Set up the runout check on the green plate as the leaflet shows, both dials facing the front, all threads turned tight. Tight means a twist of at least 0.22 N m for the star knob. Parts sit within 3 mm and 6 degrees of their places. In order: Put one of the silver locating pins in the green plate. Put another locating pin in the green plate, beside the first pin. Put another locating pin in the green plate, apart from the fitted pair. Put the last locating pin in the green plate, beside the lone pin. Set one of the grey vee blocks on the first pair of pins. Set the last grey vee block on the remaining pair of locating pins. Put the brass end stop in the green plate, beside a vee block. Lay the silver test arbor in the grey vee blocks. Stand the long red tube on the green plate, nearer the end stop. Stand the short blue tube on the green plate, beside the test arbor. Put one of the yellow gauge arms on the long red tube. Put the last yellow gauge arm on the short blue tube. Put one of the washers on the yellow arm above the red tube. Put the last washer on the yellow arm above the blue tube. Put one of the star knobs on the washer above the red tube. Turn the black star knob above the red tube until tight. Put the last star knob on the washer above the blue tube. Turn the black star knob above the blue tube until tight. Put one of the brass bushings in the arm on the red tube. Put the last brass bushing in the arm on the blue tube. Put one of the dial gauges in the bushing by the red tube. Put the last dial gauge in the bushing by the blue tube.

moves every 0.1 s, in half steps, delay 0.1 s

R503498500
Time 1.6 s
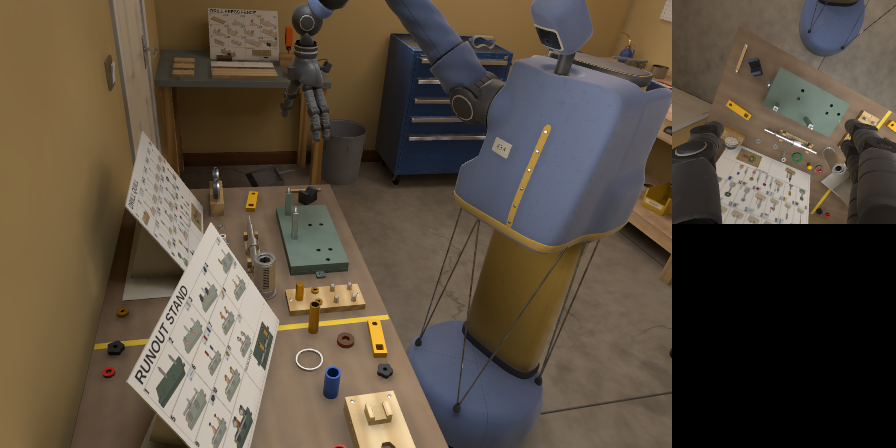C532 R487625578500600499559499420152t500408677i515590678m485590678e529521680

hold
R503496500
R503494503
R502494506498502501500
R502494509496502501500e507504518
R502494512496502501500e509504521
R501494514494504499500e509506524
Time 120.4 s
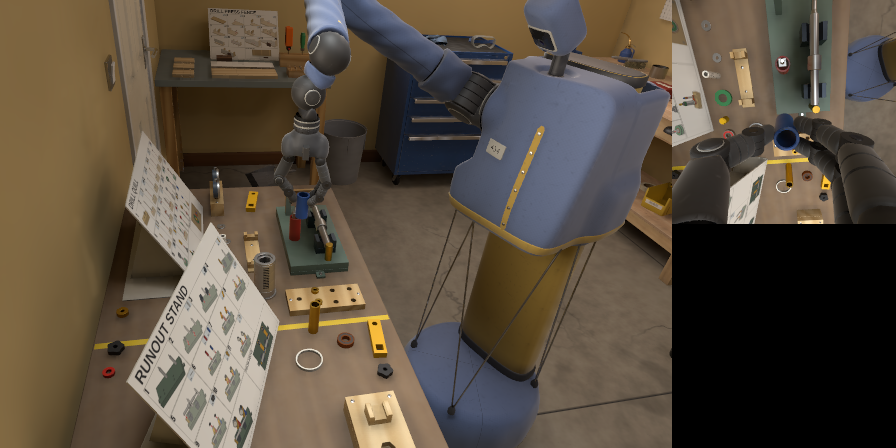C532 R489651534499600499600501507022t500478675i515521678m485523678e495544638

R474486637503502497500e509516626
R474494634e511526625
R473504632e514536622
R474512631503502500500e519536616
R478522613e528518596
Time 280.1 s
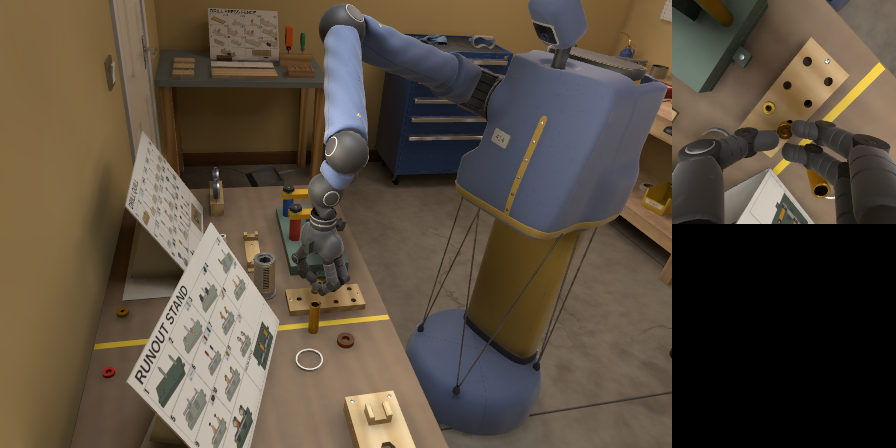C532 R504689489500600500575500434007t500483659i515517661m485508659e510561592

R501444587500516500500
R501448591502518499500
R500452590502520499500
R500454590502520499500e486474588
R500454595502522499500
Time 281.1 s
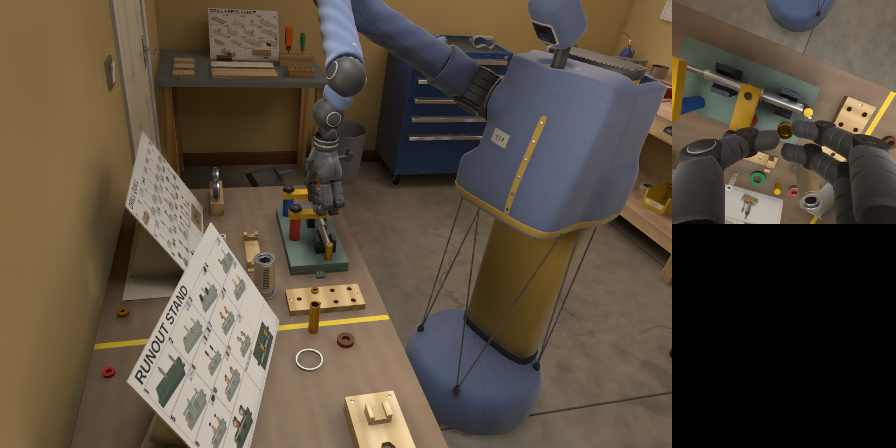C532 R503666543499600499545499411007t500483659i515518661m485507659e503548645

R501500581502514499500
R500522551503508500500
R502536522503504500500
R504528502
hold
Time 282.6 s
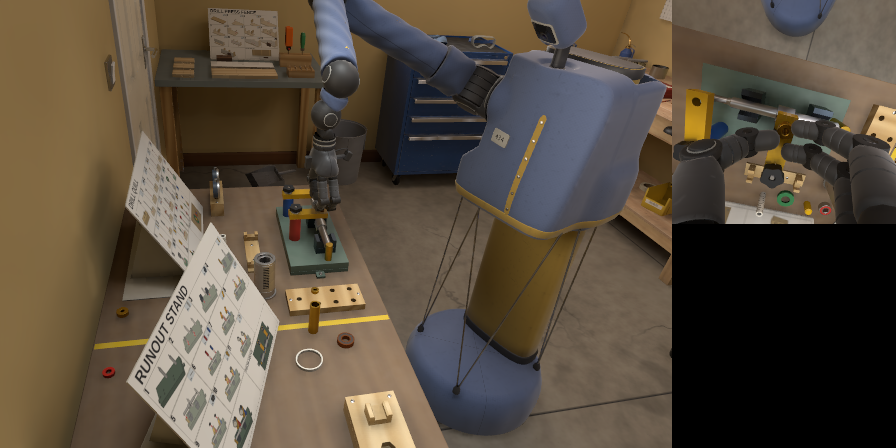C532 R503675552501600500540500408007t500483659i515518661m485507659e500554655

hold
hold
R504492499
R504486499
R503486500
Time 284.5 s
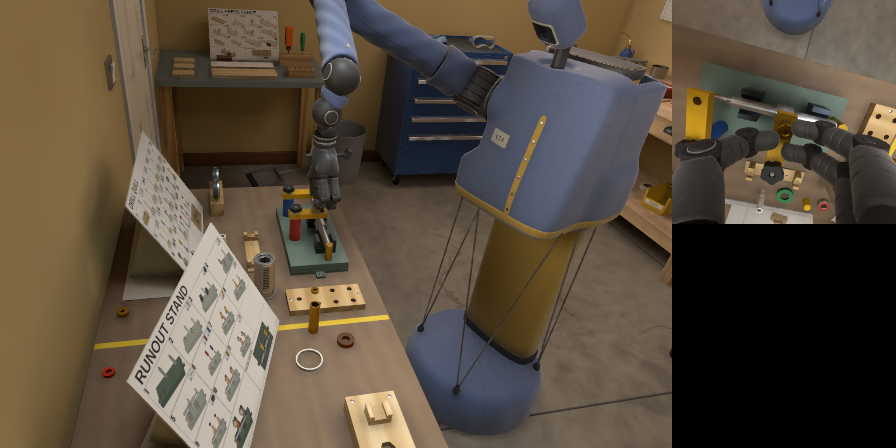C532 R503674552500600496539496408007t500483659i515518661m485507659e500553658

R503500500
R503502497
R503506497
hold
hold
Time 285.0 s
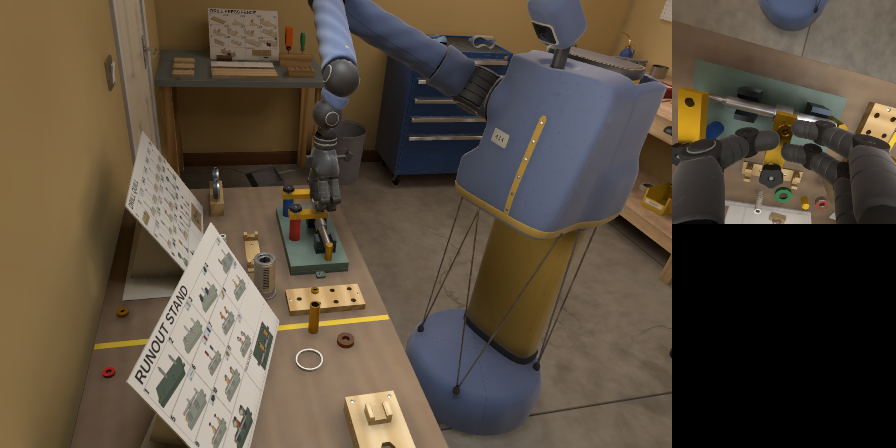C532 R503676552500600495540495408007t500483659i515518661m485507659e500555660

hold
hold
hold
R503508500
R503518500
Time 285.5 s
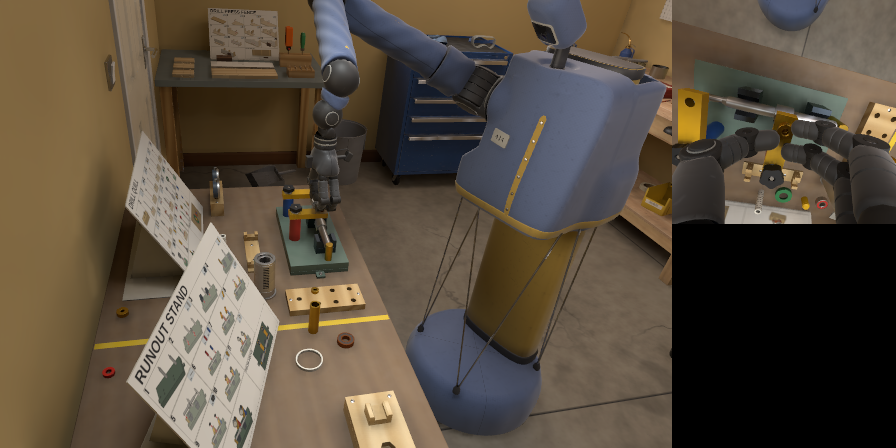C532 R503676552499600495540495408007t500483659i515518661m485507659e500555660

R503514500
hold
hold
hold
Rt500501499i500497498
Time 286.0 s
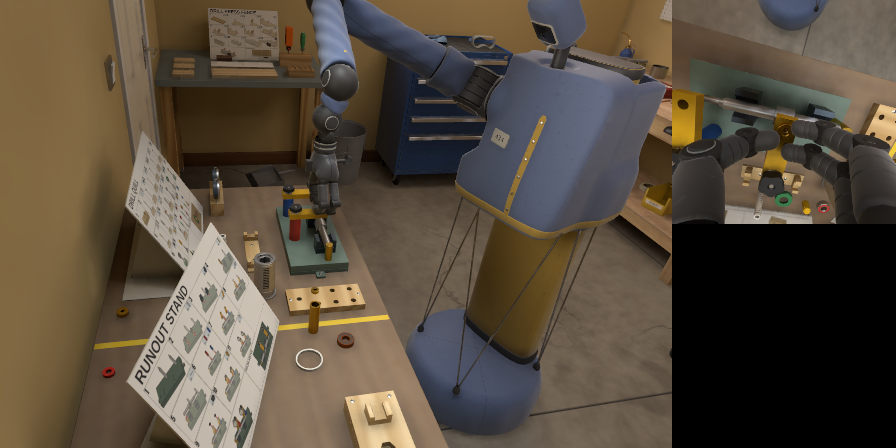C532 R503679552499600495540495408007t500483659i515518661m485507659e499557659

Rt500500499i500499500
Rt500498500i500502500m500502500
Rt500497500i500503500m500503500
Rt500495500i500505500m500505500
Rt500495500i500505500m500511501
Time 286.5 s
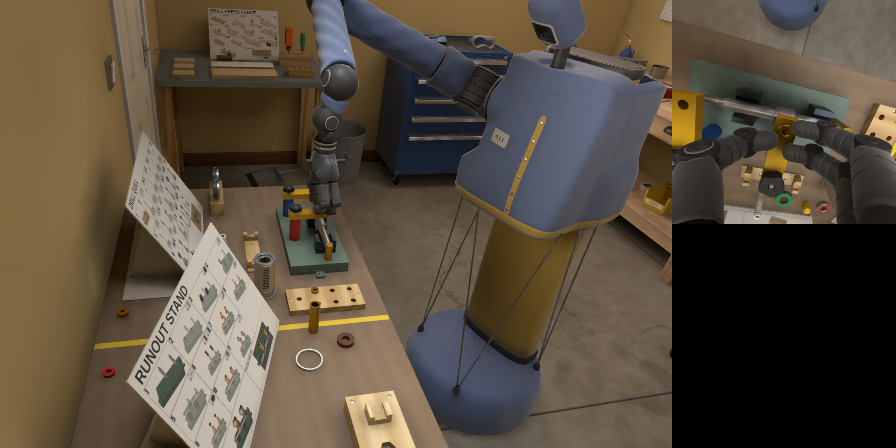C532 R503679552499600495540495408015t500479659i515521661m485511659e499557659

Rt500497500i500501499m500510501
hold
hold
Rm500502500
R502480496t500499500i500501500m500503500
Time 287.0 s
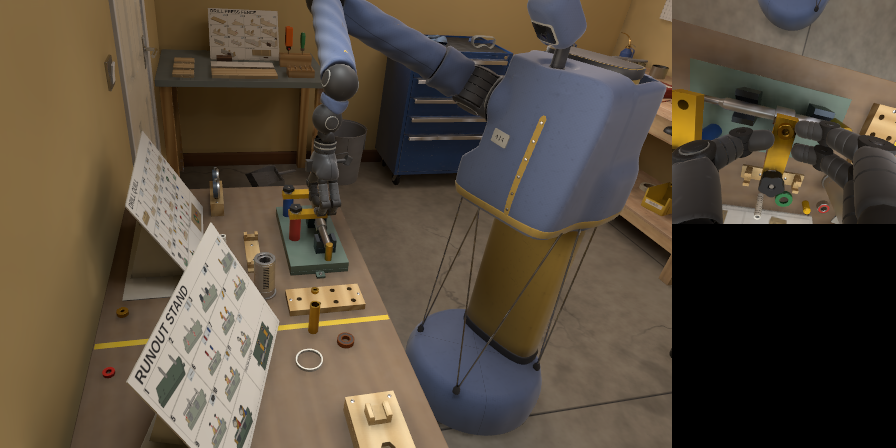C532 R503679552499600495540495408021t500477659i515522660m485520660e499557659

R502452490e512476498
R503438469e515466477
R503446436503502500500
R501470412
R501494402503504500500
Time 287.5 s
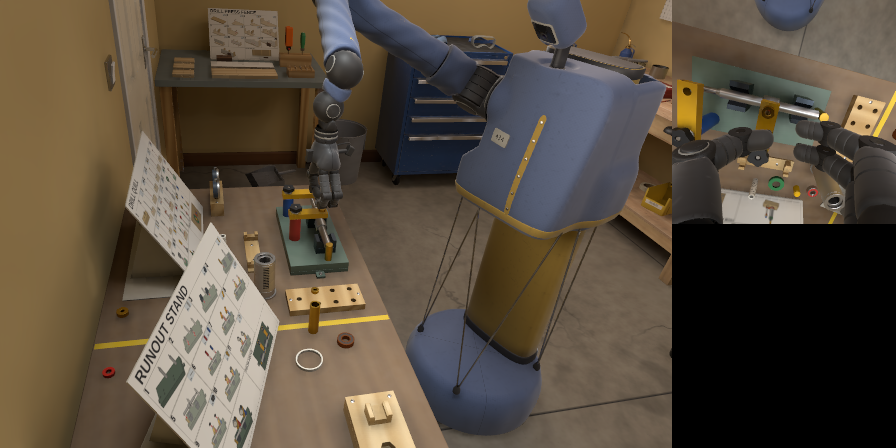C532 R503667540500600496539496408024t500476659i515523660m485523660e502550648

R500516405503504500500e501510399
R500534410501504502500e502518401
R502548416501504502500e499532406
R502552416e499540406
R499554416501502502500e503542408
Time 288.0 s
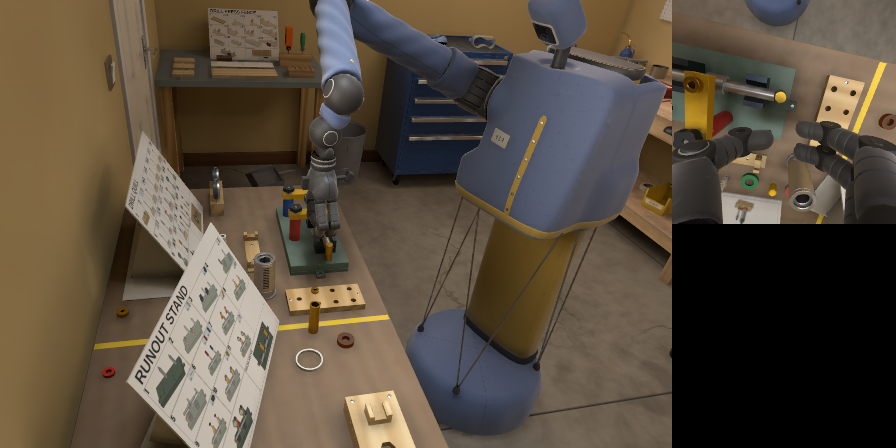C532 R502677516500600499536499407024t500476659i515523660m485523660e503555620

R500554418501504502500e506544408
R501556422e506548415
R500558430498502501500e507548425
R501560448498502501500
R502556470
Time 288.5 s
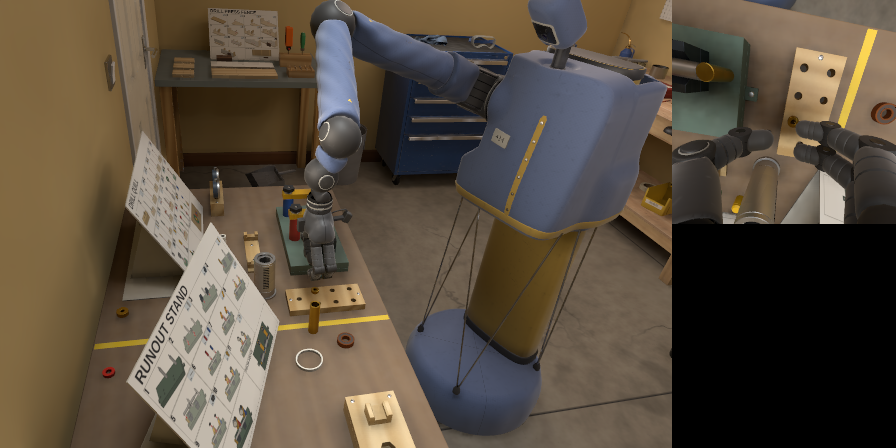C532 R502693496501600501533500406024t500476659i515523660m485523660e505566598

R501540489
R502516499
R502500499
hold
hold
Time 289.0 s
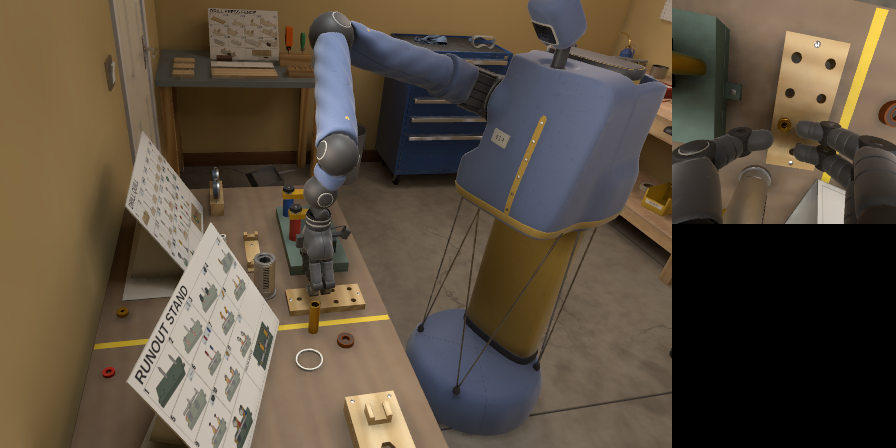C532 R502699494500600500533500406024t500476659i515523660m485523660e505570596

R502506499
R500514500501500502500
R500520500
R503520500
R503516500
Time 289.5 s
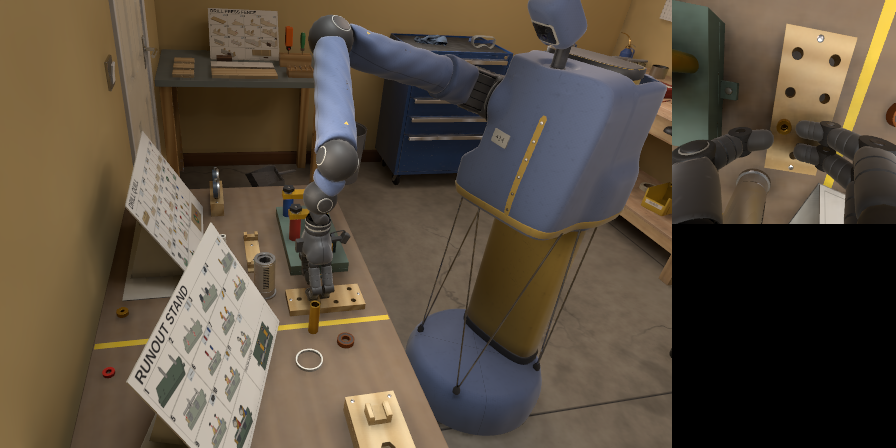C532 R502703494499600500533500406024t500476659i515523660m485523660e504573595

R503508500
R503502500
hold
hold
Rt500506500i500494500m500495500
hold
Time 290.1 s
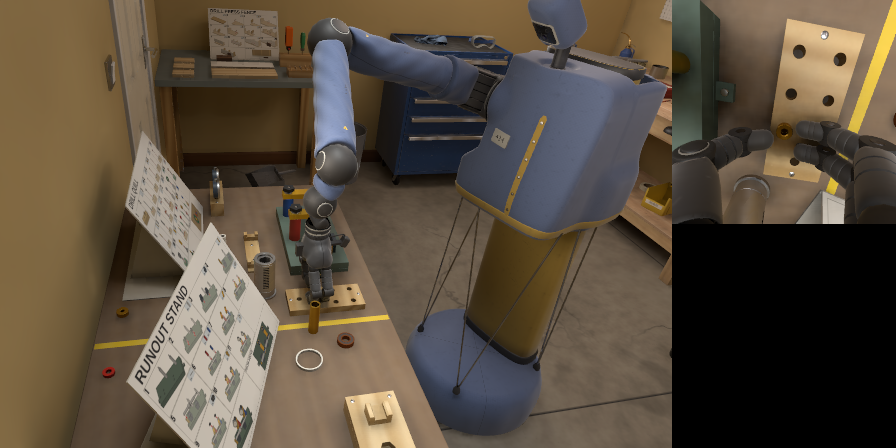C532 R502705494499600500533500406022t500478659i515522661m485522660e504574595

Ri500494500m500495500
Rt500503500i500494500m500495500
Rt500503500i500494500m500495500
Rt500498499i500500499m500495500
Rt500498499m500495500
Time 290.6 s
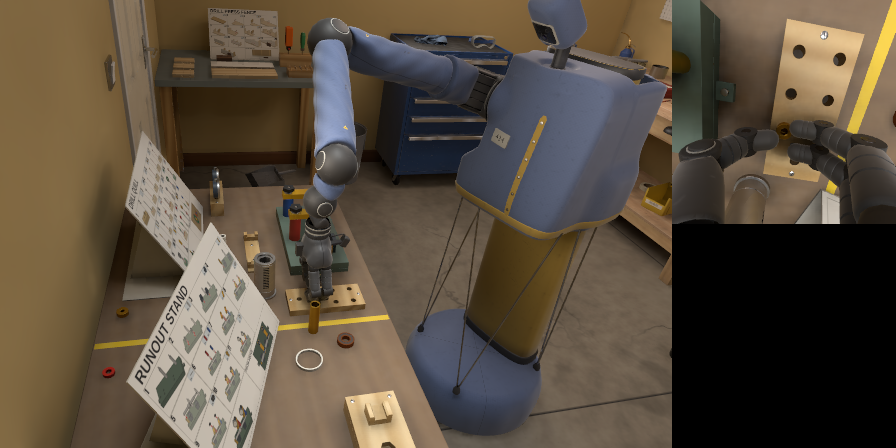C532 R502705494499600500533500406010t500482659i515516661m485514660e504574595

Rm500495500
Rm500495500
Rt500502500i500499500m500500499
Rt500504499i500497499m500499499
Rt500504499i500496499
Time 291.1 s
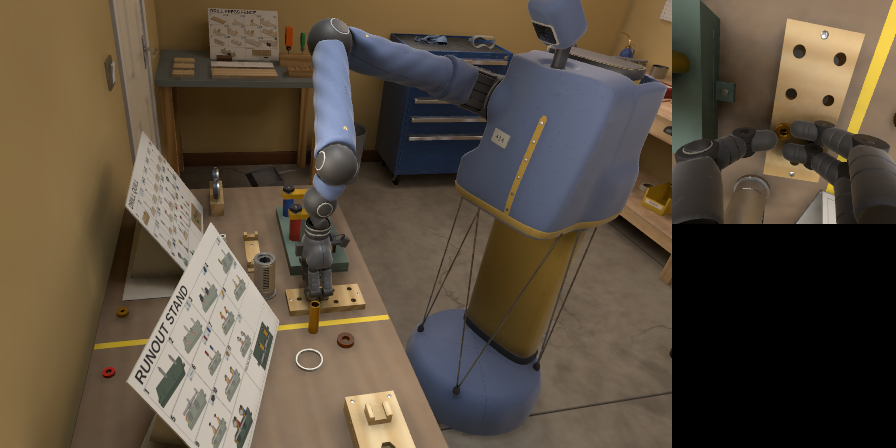C532 R502705494499600500533500406008t500482658i515516660m485509659e504574595

hold
Rt500503499
Rt500504498m500499499
hold
Ri500496498
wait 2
R502480499e504490499
R503462500e507478502
R504448505e506472508
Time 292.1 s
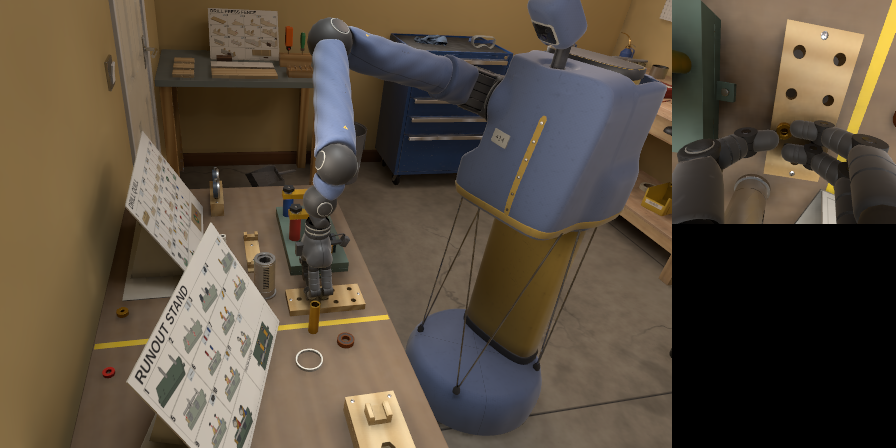C532 R501701494499600500533500406007t500482659i515516660m485508659e505571595

R503442516
R500430538
R499424565
R497418592500498500500e490448593
R496416606e492444609
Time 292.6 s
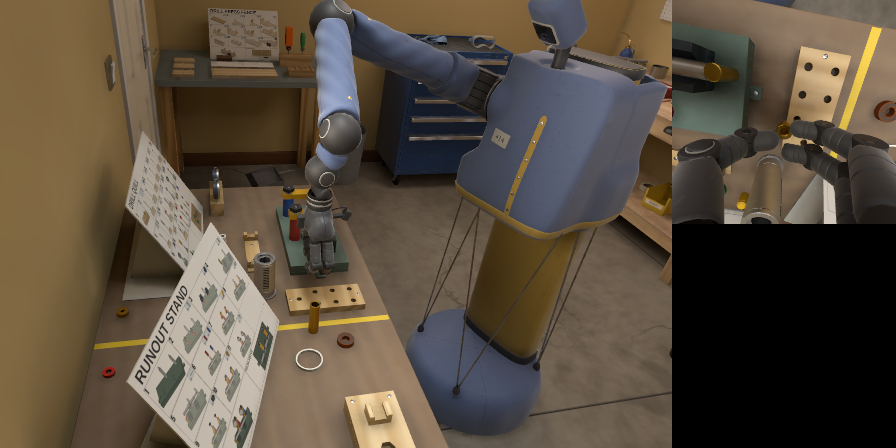C532 R501683508499600499534500406007t500483659i515516660m485508658e504559612

R496416613502498499500e496450613
R496420616502496499500e499458617
R494434620e500466621
R495448627502496499500e501478625
R495470635e502494630
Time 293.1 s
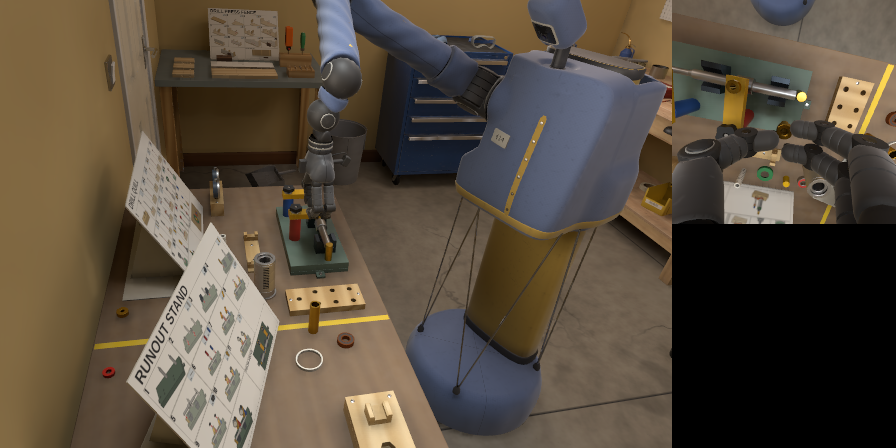C532 R499665536498600498536499407007t500483659i515516660m485508658e503547647

R493488639503496497500e503506631
R493506639e503518628
R493520632503498500500e504528623
R496530613503498500500e503536606
R499536591e501538584
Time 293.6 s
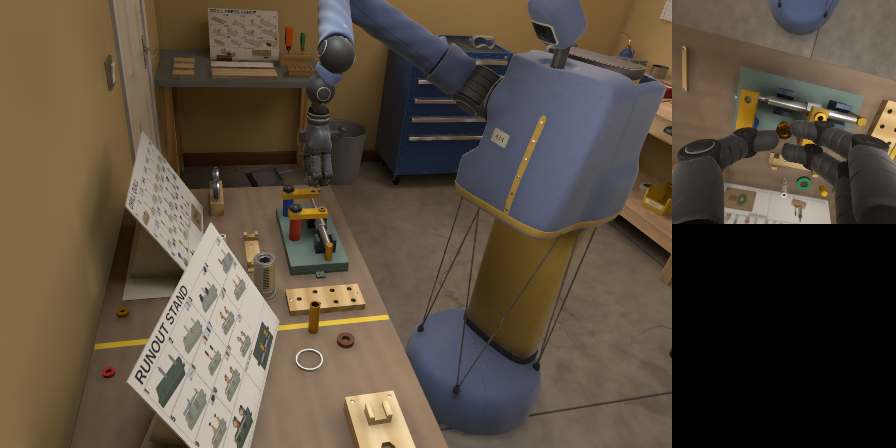C532 R497666573498600498539499408007t500483659i515516660m485508658e505552681

R499542557e496534549
R501544530503498500500e492530522
R503528510e492518506
hold
hold
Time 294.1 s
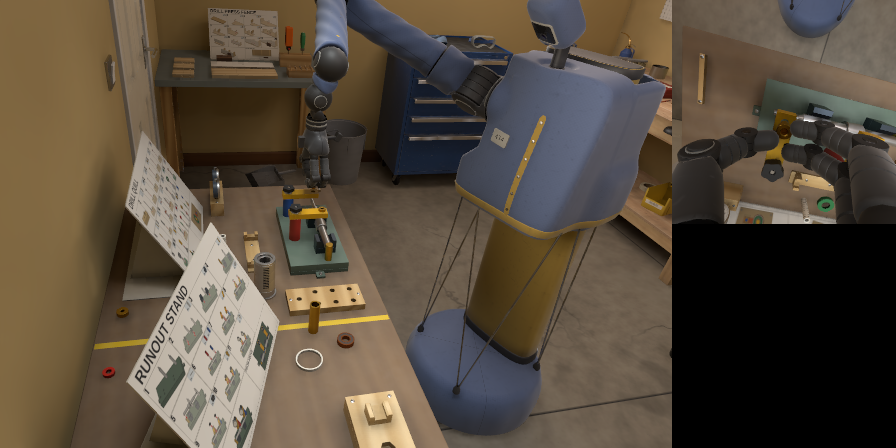C532 R496675584499600499540500408007t500483659i515516660m485508658e504557688

R503498500
hold
R502500499498500501500
R502502496498500504500
R503504497
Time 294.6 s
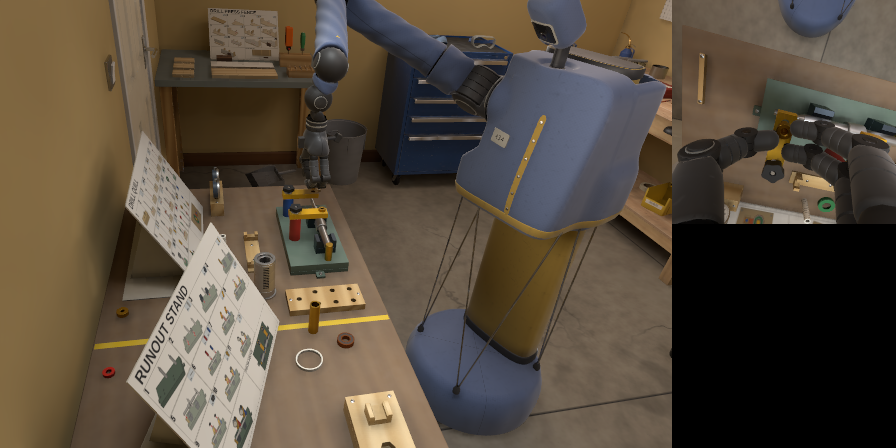C532 R496676584497600499540500408007t500483659i515516660m485508658e504558688

R503506500
R503506500
R503506500
hold
hold
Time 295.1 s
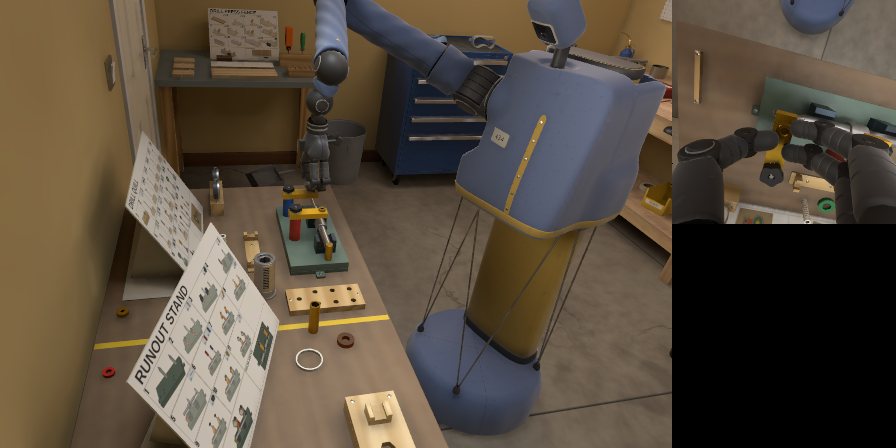C532 R496678584497600499540500408007t500483659i515516660m485508658e503559688

hold
hold
R502508499
R502518499
R503514500
hold
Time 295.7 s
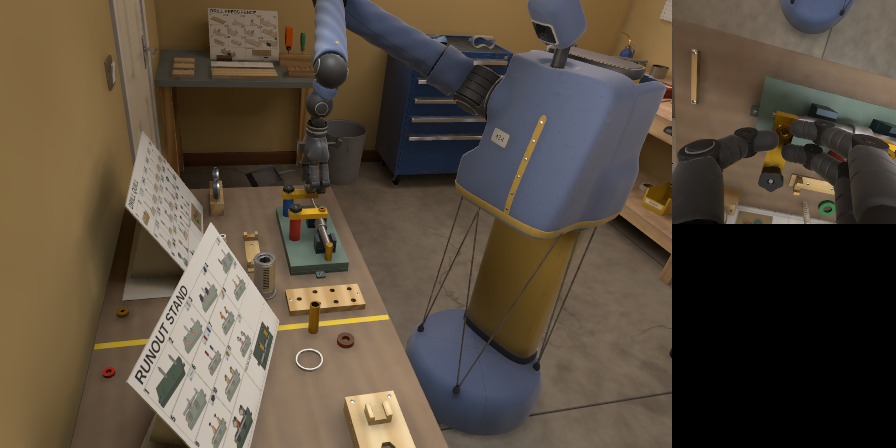C532 R496681584497600499540500408007t500483659i515516660m485508658e502560687

hold
hold
hold
Rt500501499i500497499
Rt500500501i500499500
Rt500498500i500502500m500502500
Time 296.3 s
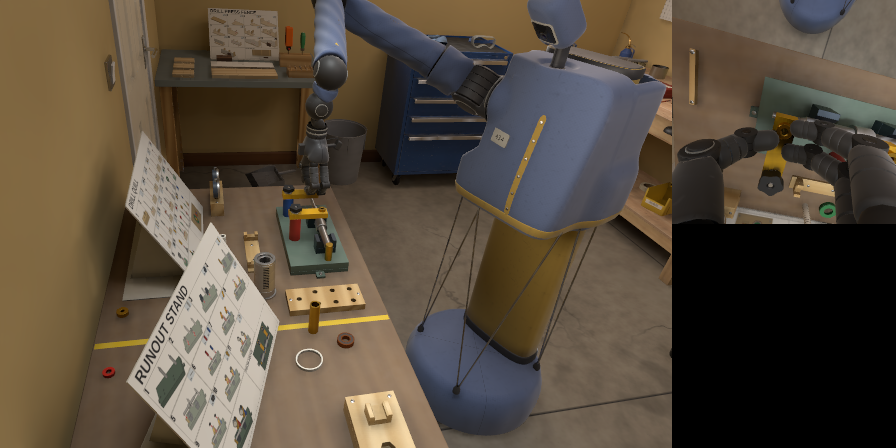C532 R496681584497600499540500408007t500482659i515516661m485508658e502560687

Rt500497500i500503500m500503500
Rt500496499i500505500m500505500
Rt500496500i500504500m500510501
Rm500510501
Rt500499500m500507501
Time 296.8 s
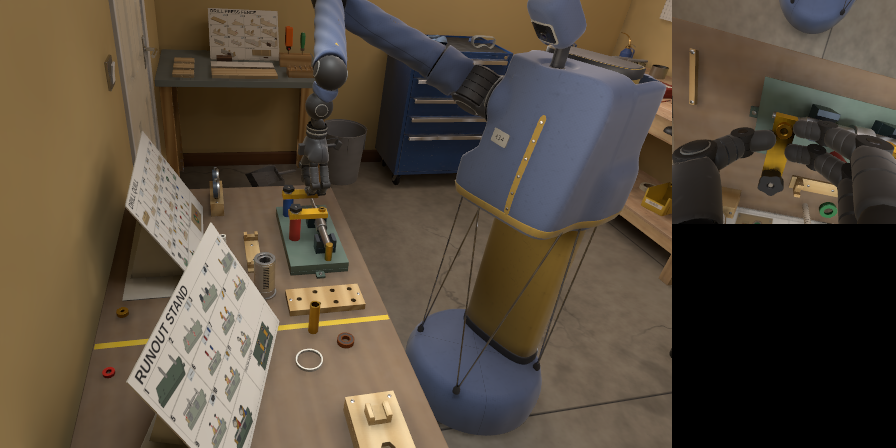C532 R496681584497600499540500408018t500478659i515521661m485516659e502560687

hold
hold
R502480499t500495500i500505499m500506500
R498448501e513480513
R475432510498488501500e520476528
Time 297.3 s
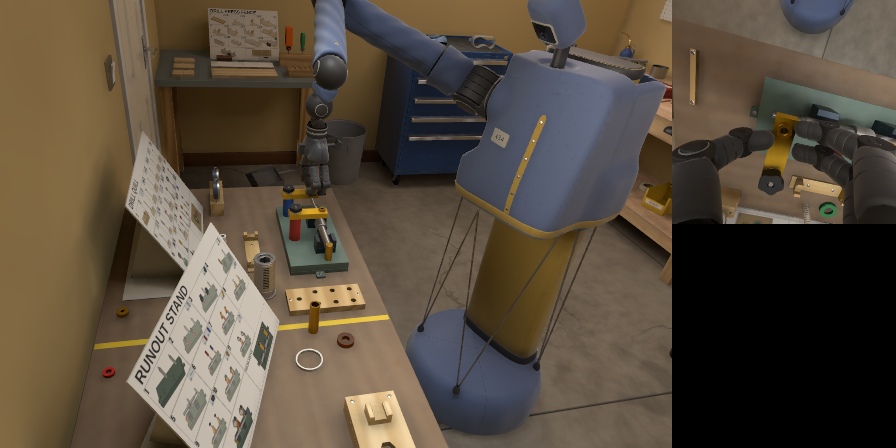C532 R495678584497600499540500408026t500475658i515524660m485523660e504558688

R436440523497470500500i500502500e518492542
R405460535496456498500e513508548
R390478539493446498500e508516542
R390488539493440501500e506516536
R393494540494438502500e503514523
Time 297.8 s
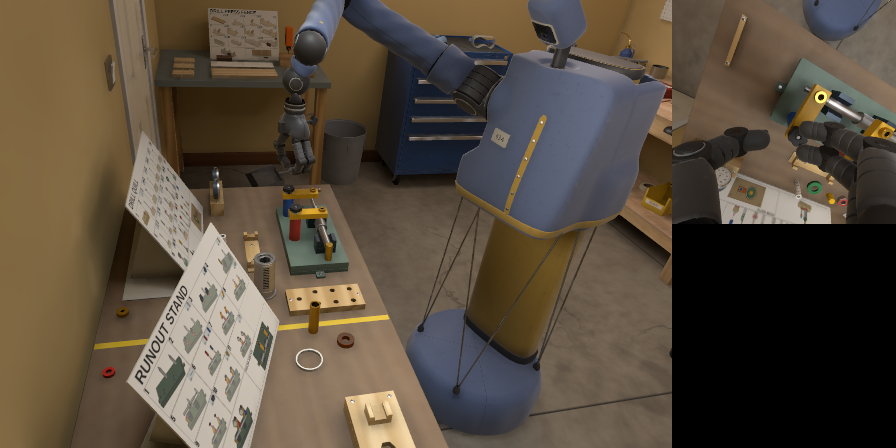C532 R474667591500600493570495428031t500472658i515526660m485526660e507558699

R395498538493438503500e500516516
R395500538491436505500e496514508
R390502542491434508500e494510499
R386504543489434509500e492506486
R385504541489436509500e487510477
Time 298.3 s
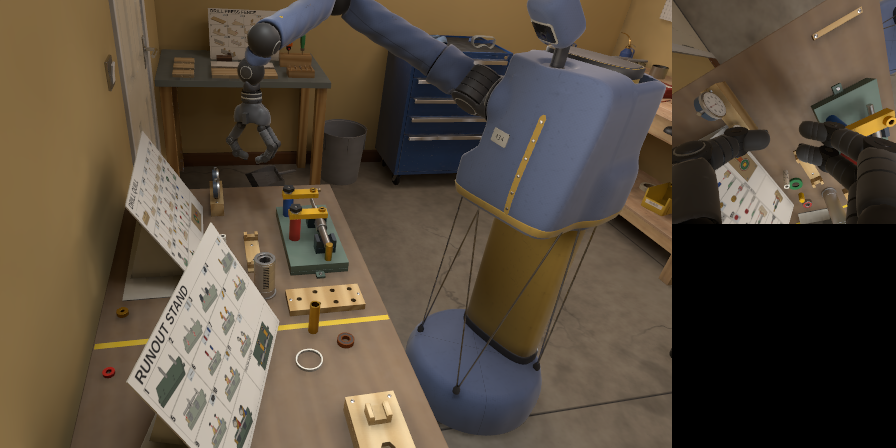C532 R443668603504599485598494481031t500472658i515526660m485526660e507560700

R394506537490446510500e477530475
R408516533492458509500e469556481
R436530523495472507500e470566488
R466540512498484504500e475560492
R490530503e486542498
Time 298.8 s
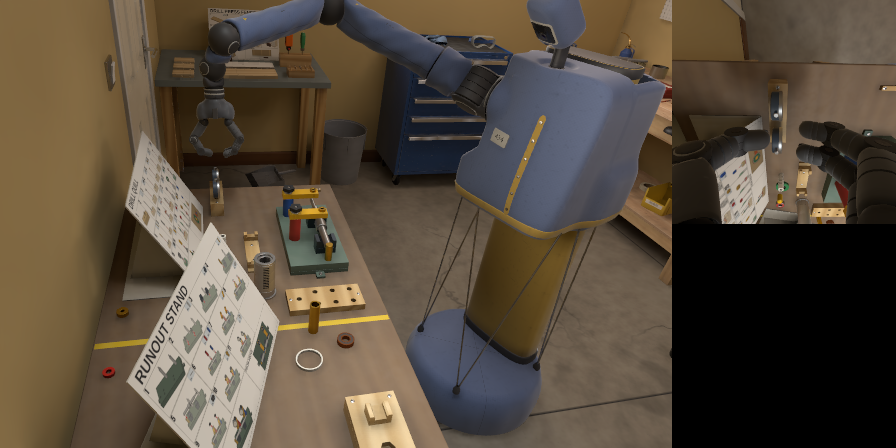C532 R419673611506598479598498522031t500472658i515526660m485526660e501572696

Re493518498
R504496499500500503500
hold
R502498499
R502504496501500502500
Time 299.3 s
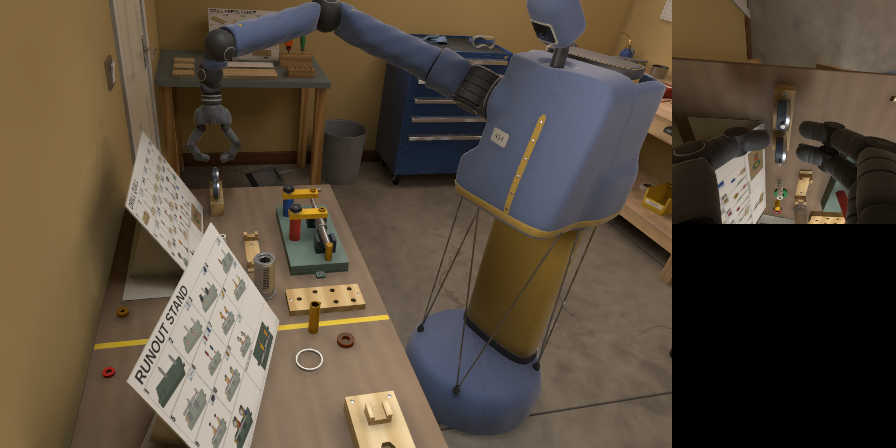C532 R418676612505598479597500523031t500472658i515526660m485526660e501573697

R502512493
R503526495
R503540497
R503548500e486548498
R503548500e487548500
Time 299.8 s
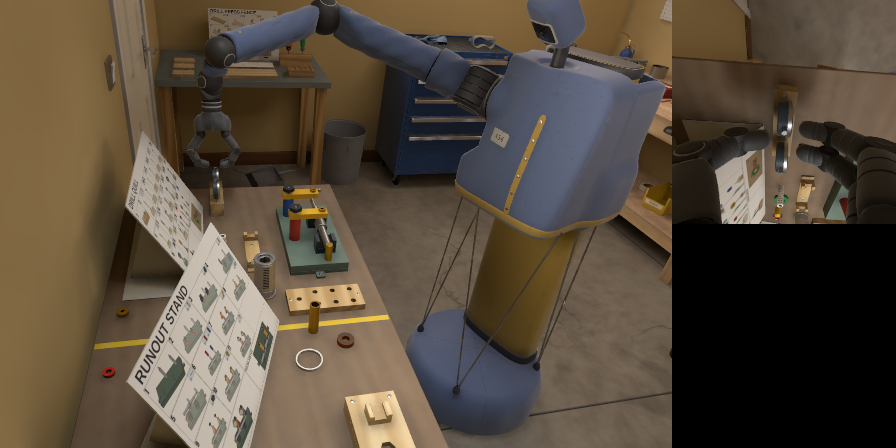C532 R418684611505598480597500523031t500472658i515526660m485526660e499579697

R503536500e490532498
R503516497e493516495
R504502499e495510494
hold
Rt500504500i500498500m500498500
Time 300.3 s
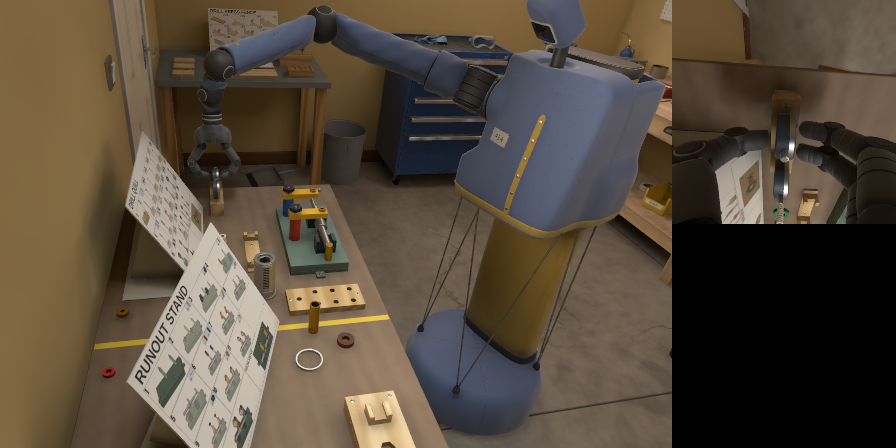C532 R418691611504598480597500523031t500472658i515526660m485526660e498583697

Rt500512500i500489500m500490500
Rt500512500i500488500m500489500
Rt500499500i500501500m500501500
Rt500499498i500501499m500500499
Rt500503496i500498497m500498497
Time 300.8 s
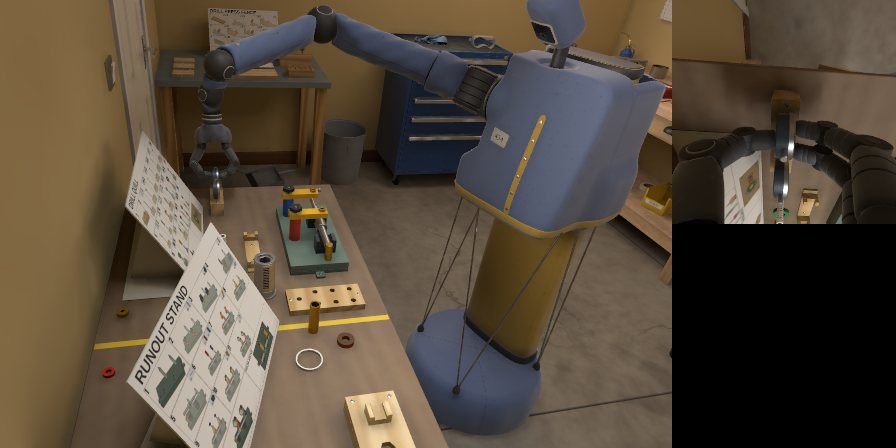C532 R418691611504598480597500523020t500479659i515521660m485521660e498583697

Rt500507497i500494498m500494498
Ri500495498
Ri500495499
Rt500505498m500495498
Ri500495498
Rt500506498m500494498
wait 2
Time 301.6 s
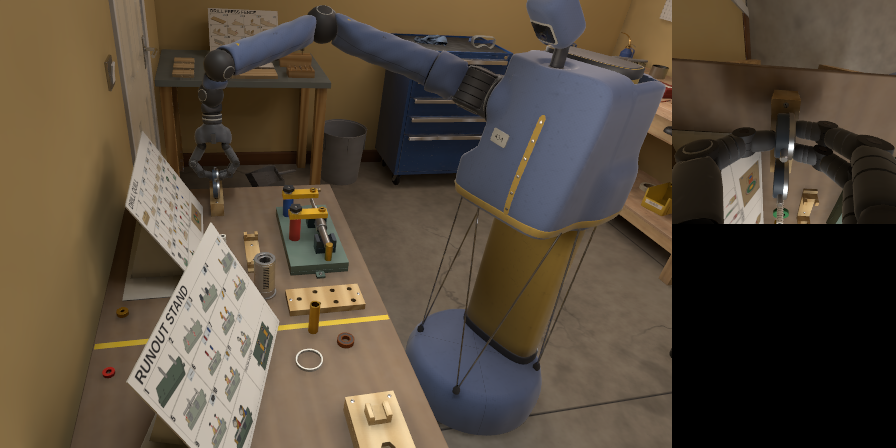C532 R418691611504598480597500523016t500481658i515519659m485519660e498583697

R503494500
hold
hold
R504478499
R504462499
R504454499
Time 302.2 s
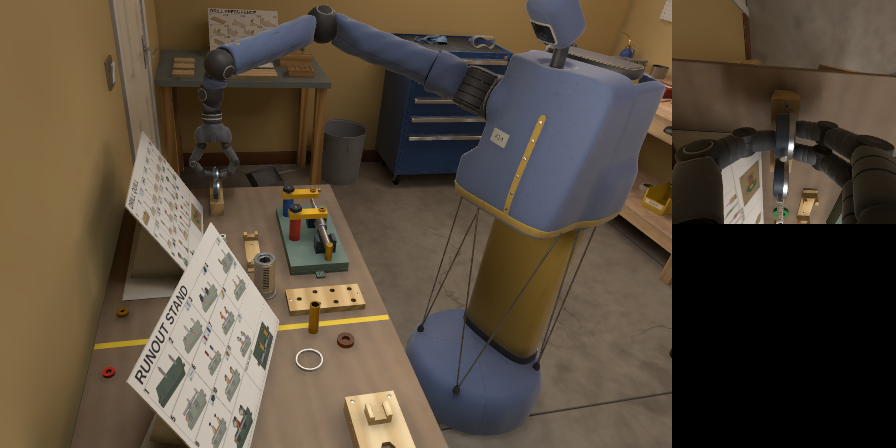C532 R418689611504598480597500523016t500481658i515519660m485519660e499581698

R503454500
R502454499
R503452497
R509442495
R518428491
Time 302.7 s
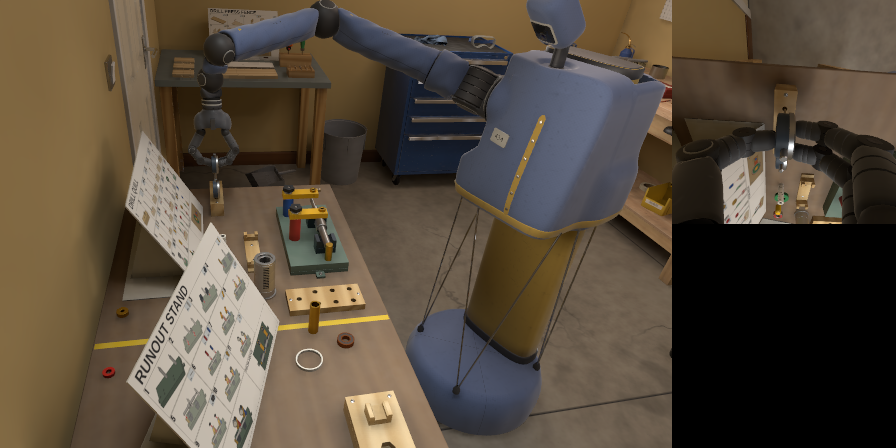C532 R418677611504598480597501523016t500481658i515519660m485519660e500577698

R534410478e509462492
R554406465e512456493
R578424447e510468497
R599452435e507484502
R609470428502500499500e503492500
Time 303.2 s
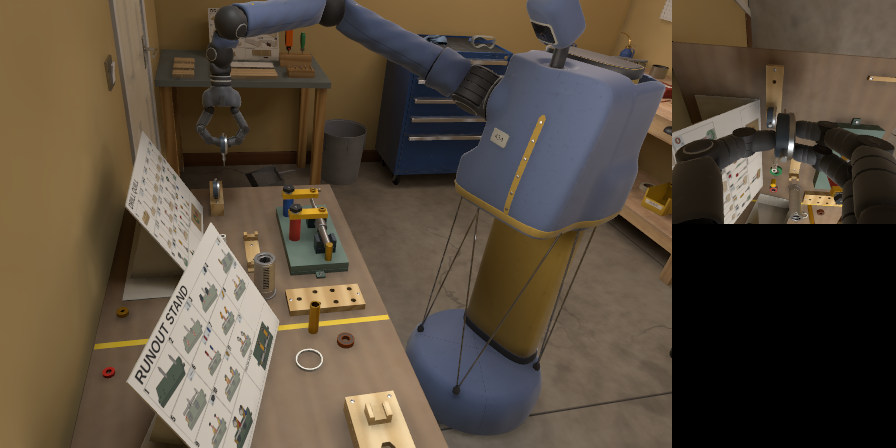C532 R432657601504598480597501523016t500481658i515519660m485519660e504568700

R614478424e502486493
R614480424e507466484
R615478423e508466481
R616478424e501478479
R615480423499500498500e496486473
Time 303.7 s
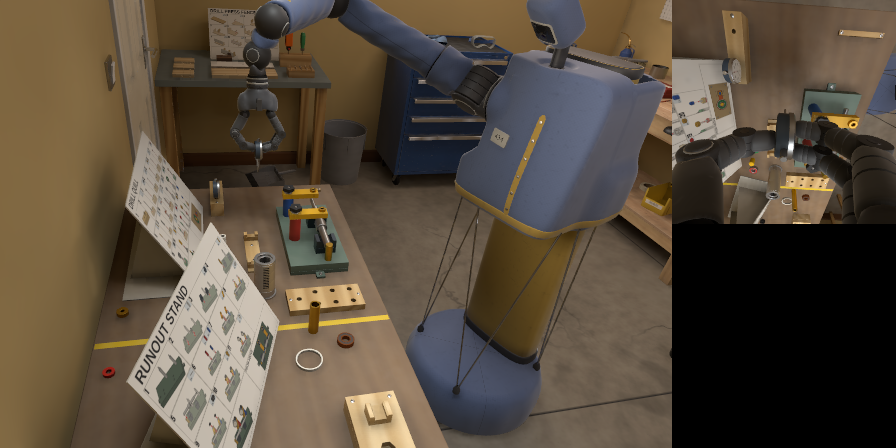C532 R462651581503598481597501523016t500481658i515519660m485519660e506560696

R614484424e494486467
R614486424e493486459
R612494425e492486455
R609506428e488492450
R595518436e486502450
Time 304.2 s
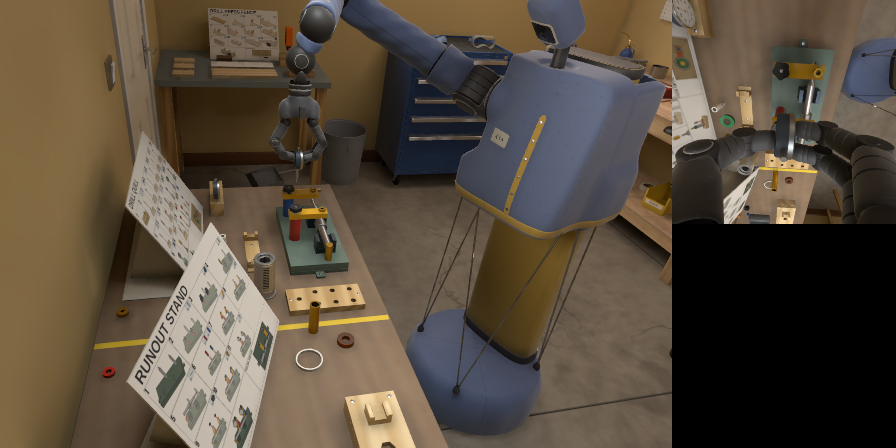C532 R492648561503598481597501523016t500481658i515519660m485519660e504554684

R577530449e485510458
R547540470e486518473
R523544487e485526491
R509528495e490522500
hold
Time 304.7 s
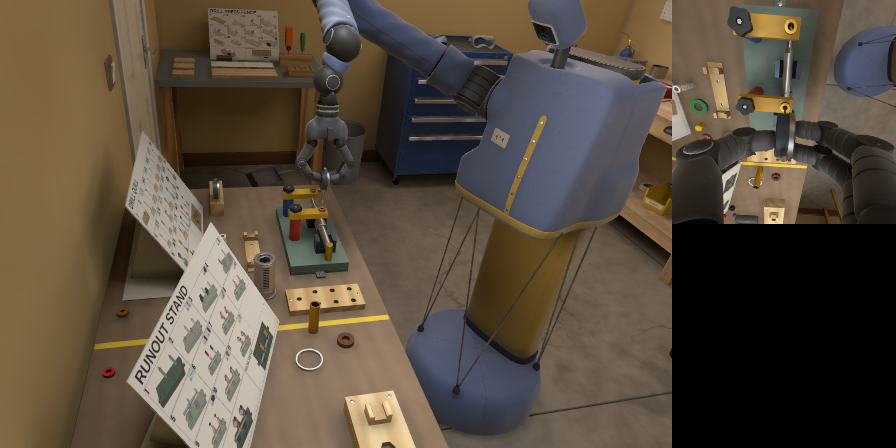C532 R505659552504598480597500523016t500481658i515519660m485519660e501557676

hold
hold
R502500499498500501500
R499506498
R502518499497500500500
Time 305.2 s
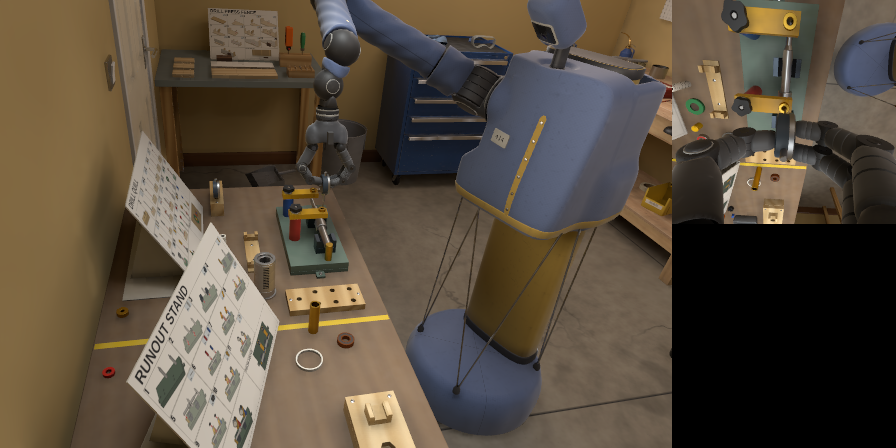C532 R505659552504598480597501523016t500481658i515519660m485519660e501558677

R504528499
R503524500
R503514500
R503512500
R503516500
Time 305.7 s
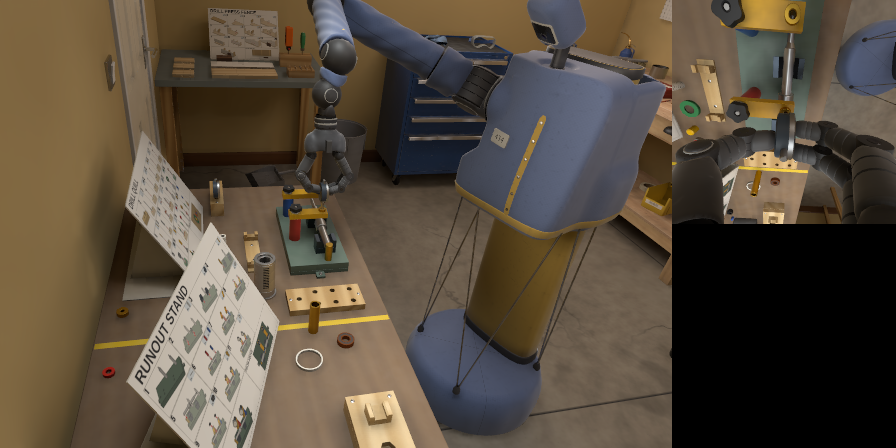C532 R505665552504598479597501523016t500481658i515519660m485519660e499562677

R503520500
R503518500e496508498
R503510500
hold
hold
